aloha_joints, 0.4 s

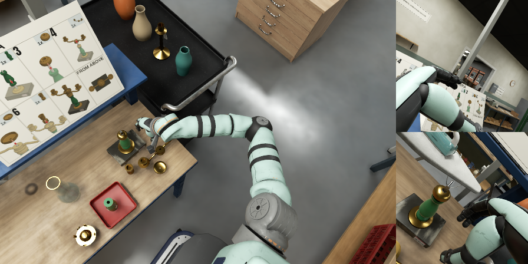R joints 37 63 -36 111 68 -85 82, 503 -289 1025, 2 6 -100, 99 -14 1, 51, tips 13 7 105, 20 71 105, 6 71 105. L joints 35 68 8 111 132 -48 65, 431 228 1435, -3 -100 -6, -96 4 -27, 81, tips 13 10 103, 18 -89 104, 3 -89 105. Torso joints 354. Base. Camera 188 -22 1952, 17 -39 -91, -80 -59 11
[0.606, 1.189, 0.148, 1.941, 2.299, -0.834, 1.138, 1.00, 0.013, 0.010, 0.103, 0.018, -0.089, 0.104, 0.003, -0.089, 0.105, 0.649, 1.100, -0.631, 1.930, 1.180, -1.491, 1.438, 0.64, 0.013, 0.007, 0.105, 0.020, 0.071, 0.105, 0.006, 0.071, 0.105, 0.354, 0.000, 0.000, 0.000]

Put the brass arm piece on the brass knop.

[0.606, 1.190, 0.148, 1.941, 2.299, -0.834, 1.138, 1.00, 0.013, 0.010, 0.103, 0.018, -0.089, 0.104, 0.003, -0.089, 0.105, 0.441, 1.096, -0.670, 1.938, 0.928, -1.307, 1.368, 0.64, 0.013, 0.007, 0.105, 0.020, 0.072, 0.105, 0.006, 0.071, 0.105, 0.354, 0.000, 0.000, 0.000]
